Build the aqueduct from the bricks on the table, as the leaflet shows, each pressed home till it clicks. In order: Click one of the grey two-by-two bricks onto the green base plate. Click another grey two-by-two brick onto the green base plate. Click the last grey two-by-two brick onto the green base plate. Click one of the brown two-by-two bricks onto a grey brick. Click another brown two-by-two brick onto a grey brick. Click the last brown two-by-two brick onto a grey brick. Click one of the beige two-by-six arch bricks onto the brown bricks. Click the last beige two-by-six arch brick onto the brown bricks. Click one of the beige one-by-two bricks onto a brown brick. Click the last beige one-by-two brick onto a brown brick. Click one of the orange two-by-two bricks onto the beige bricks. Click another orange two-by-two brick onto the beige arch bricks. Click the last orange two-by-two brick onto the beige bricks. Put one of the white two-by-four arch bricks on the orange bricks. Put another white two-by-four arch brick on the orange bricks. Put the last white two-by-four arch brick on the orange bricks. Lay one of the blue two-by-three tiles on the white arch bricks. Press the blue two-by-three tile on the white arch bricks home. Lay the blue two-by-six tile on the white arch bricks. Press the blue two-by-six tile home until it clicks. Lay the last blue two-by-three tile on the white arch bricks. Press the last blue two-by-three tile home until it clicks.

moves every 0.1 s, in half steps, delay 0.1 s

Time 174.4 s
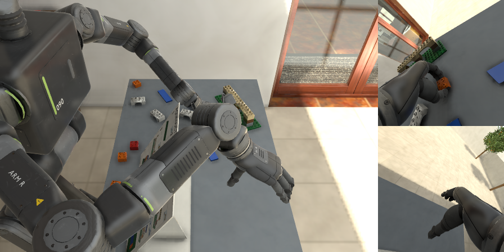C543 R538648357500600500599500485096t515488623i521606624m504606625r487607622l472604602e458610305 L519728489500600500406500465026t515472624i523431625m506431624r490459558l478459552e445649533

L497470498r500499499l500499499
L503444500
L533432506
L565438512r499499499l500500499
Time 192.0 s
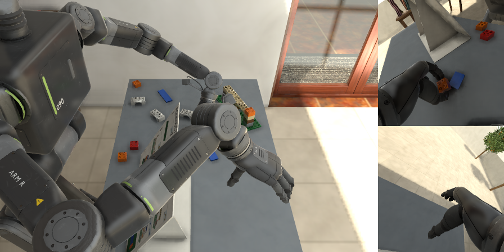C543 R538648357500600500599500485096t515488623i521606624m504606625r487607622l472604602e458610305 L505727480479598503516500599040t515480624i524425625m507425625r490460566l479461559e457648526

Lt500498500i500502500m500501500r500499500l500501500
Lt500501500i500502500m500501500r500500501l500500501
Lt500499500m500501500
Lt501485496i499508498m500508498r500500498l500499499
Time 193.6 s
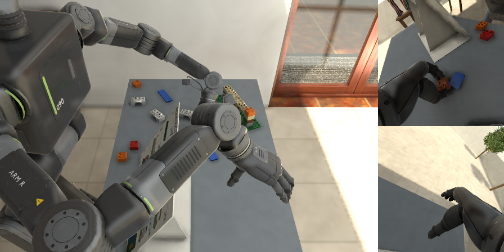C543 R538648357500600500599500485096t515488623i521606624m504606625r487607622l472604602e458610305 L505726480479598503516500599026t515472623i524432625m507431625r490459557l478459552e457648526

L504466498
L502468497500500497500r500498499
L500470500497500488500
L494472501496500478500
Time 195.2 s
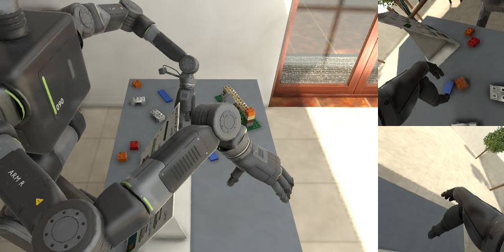C543 R537648357500600500599500485096t515488623i521606624m504606625r487607622l472604602e458610305 L487716486500600500518500598059t515490624i524416626m506416625r490460566l478461559e438630545

L460528511
L482528504
hold
L498504499
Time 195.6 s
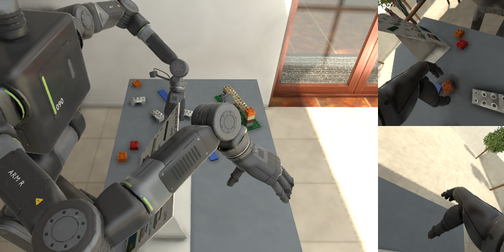C543 R538648357500600500599500485096t515488623i521606624m504606625r487607622l472604602e458610305 L482721487500600500518500598062t515492624i524415626m506415625r490460566l478461559e436630545

hold
hold
L498510499t500494500i500503500m500504500
L498522499t500493500i500509500m500509500
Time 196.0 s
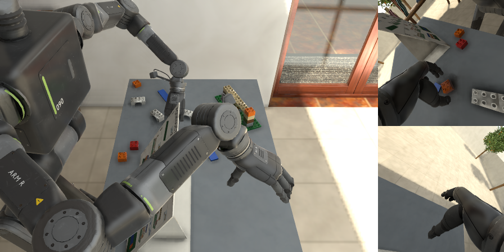C543 R538648357500600500599500485096t515488623i521606624m504606625r487607622l472604602e458610305 L482722488500600500518500598060t515491624i523415626m506416625r490460566l478461559e436631545

L498528499i500511500m500510500
L498524499t500496500i500505500m500505500
L497512498t500496500i500504500m500503500
L498502499i500502500
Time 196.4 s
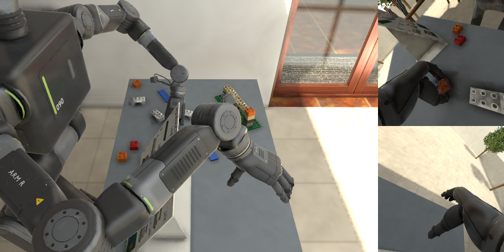C543 R538648358500600500599500485096t515488623i521606624m504606625r487607622l472604602e458610305 L482727487500600500518500598045t515484624i524424626m506424625r490460566l478461559e437634544

L498498499t500501500i500501500m501500500
Lt500495499i500503499m500503499
Lt500498500i500504500m500502500
Lt500492500i500509500m500508500
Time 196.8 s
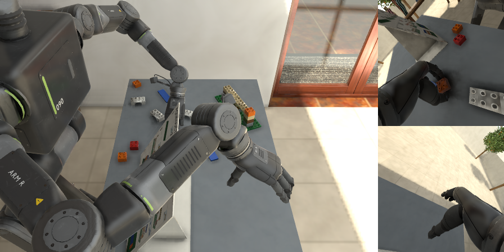C543 R538648357500600500599500485096t515488623i521606624m504606625r487607622l472604602e458610305 L482727487500600500518500598037t515480624i523428625m506427625r490460566l478461559e437635543

Lt500490500i500510500m500511500
Lt500489500i500505500m500510500
Lt500499500m499500500
Lt501488497i499507498m499504498r500500499l501500499
L500500500t502476492i498512496m499510495r500500497l501500497
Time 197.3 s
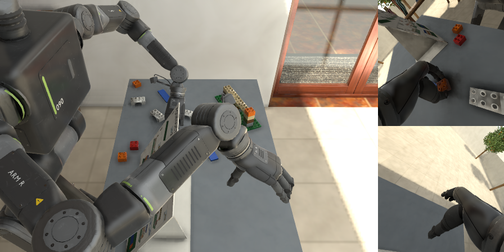C543 R538648357500600500599500485096t515488623i521606624m504606625r487607622l472604602e458610305 L482727487500600500518500598028t515477625i524434626m506433626r490460566l478461559e437635544

Lt503469489i498516495m500514494
L498500499498500499500i498516494r500500497l501500497
Lt503469489i498518494m500515494r500500497l500500498
Ll500500498
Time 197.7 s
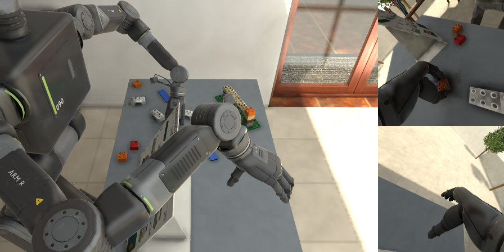C543 R538648357500600500599500485096t515488623i521606624m504606625r487607622l472604602e458610305 L482728487500600500518500598026t515475624i524435625m507434625r490460562l479461556e436635543

L498494499r500500497l500500498
L498472499
L501444498500496500500t504469489r500499497l500499498
L506424502500476500500
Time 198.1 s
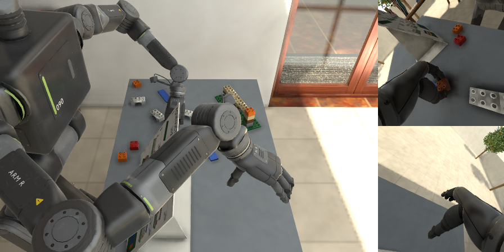C543 R538648358500600500599500485096t515488623i521606624m504606625r487607622l472604602e458610305 L482724488500600500518500598026t515475624i524435625m507434625r490460559l479460553e436631545

L514420508500456500500
L532426518500444500500r500499499l500499499
L547440527500440500500
L561454534500438500500
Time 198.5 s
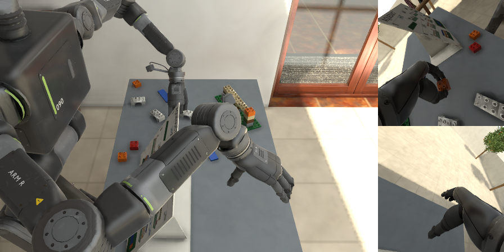C543 R537648357500600500599500485096t515488623i521606624m504606625r487607622l472604602e458610305 L487709490500600500486500599026t515475624i524435625m507434625r490459557l478459552e432616549

L569466537500438500500r499499499l500499499
L571478539500440500500
L574482538500440500500
L575486539501440498500
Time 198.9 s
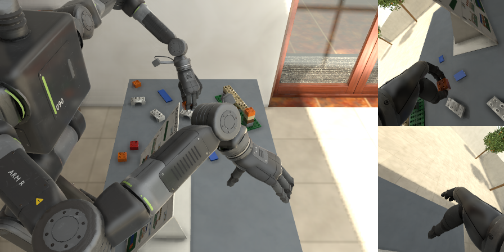C543 R538648358500600500599500485096t515488623i521606624m504606625r487607622l472604602e458610305 L500703498499600500449500586026t515475624i524435625m507434625r490458556l478458551e432613550

L575488539501440498500
L572492540500440497500
L574494541501440498500
L574496541500440500500
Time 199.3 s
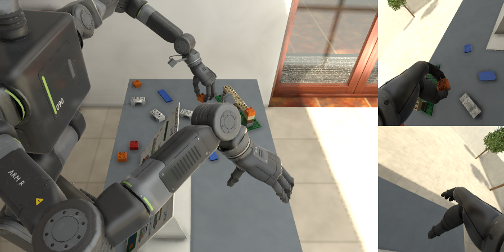C543 R538648357500600500599500485096t515488623i521606624m504606625r487607622l472604602e458610305 L518701508500600499414500551026t515475624i524435625m507434625r490458556l478458551e435618548

L574496541500440500500t505469488r500499500e528534485
L574498541501438498500
L575500539503438500500
L574504541503440500500
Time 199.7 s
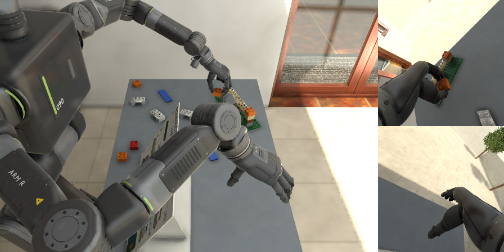C543 R538648357500600500599500485096t515488623i521606624m504606625r487607622l472604602e458610305 L534701517500600499400500509026t516475624i524435626m507434625r490457556l478458551e441627544

L571506539503440500500
L558516532503442500500
L542526523503450500500
L522532514503470500500
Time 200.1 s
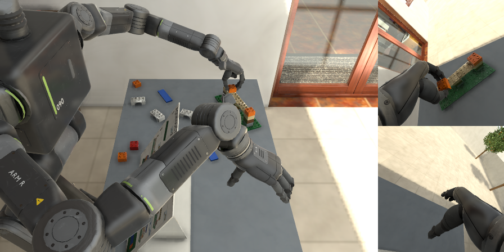C543 R538648357500600500599500485096t515488623i521606624m504606625r487607622l472604602e458610305 L547703524500600499404499472026t516475624i524435626m507434625r490457556l478458551e449636538

L505532504
L496520499
hold
hold
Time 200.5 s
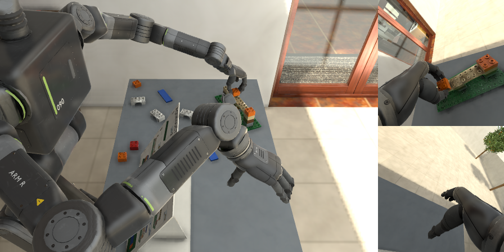C543 R538648357500600500599500485096t515488623i521606624m504606625r487607622l472604602e458610304 L550709526500600500409500459026t516475624i524435626m507434625r490457556l478458551e452641534

L500498497
hold
hold
hold
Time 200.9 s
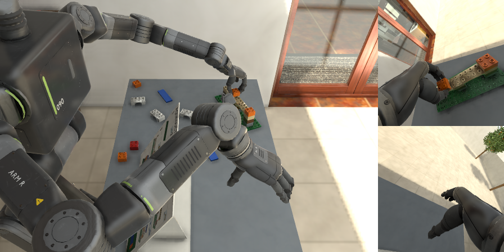C543 R538648357500600500599500485096t515488623i521606624m504606625r487607622l472604602e458610304 L550709526500600500409500459026t516475624i524435626m507434625r490457556l478458551e452641534

hold
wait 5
L498500499499500502500
L500500497
L500502497
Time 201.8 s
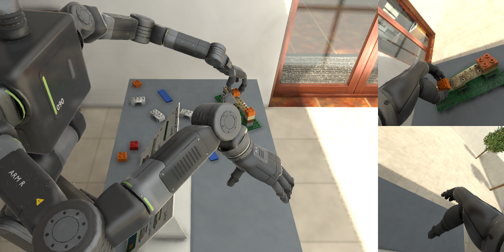C543 R538648357500600500599500485096t515488623i521606624m504606625r487607622l472604602e458610304 L550710526499600499409499459026t516475624i524435626m507434625r490457556l478458551e453641533

L498502499
L498506499
L498510499
L498512499500498500500
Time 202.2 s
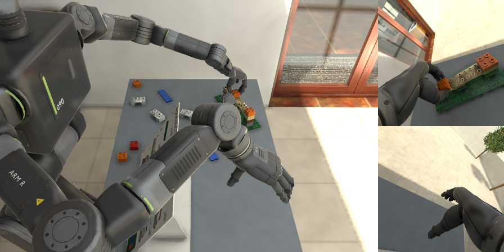C543 R537648357500600500599500485096t515488623i521606624m504606625r487607622l472604602e458610305 L550711526499600499409499459026t516475624i524435625m507434625r490457556l478458551e453642533

L497516498
L497516498
hold
hold
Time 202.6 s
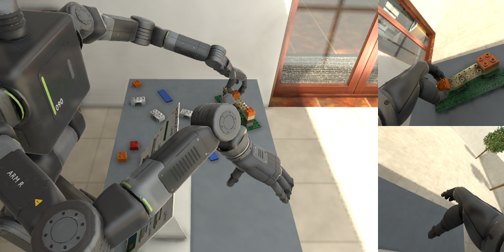C543 R537648357500600500599500485096t515488623i521606624m504606625r487607622l472604602e458610305 L550712526500600499409499458026t515475624i524435625m507434625r490457556l478458551e453643532

L497504498t502483496i498509498m499507498
L497498498t500499500i500501500m500501500
L497496498t500501500i500499500m500499500
Lt500501500i500499500m500499500
Lt500501500i500498500m500498500
